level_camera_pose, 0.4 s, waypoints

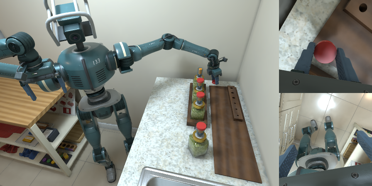R -408 365 520, 0 100 0, -96 0 -29, 110. L 462 695 959, 24 97 3, 10 0 -99, 39. Base. Camera 761, -7 61 79, 99 11 0
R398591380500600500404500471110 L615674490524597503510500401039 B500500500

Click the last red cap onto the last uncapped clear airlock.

L611645489526596503510500401028
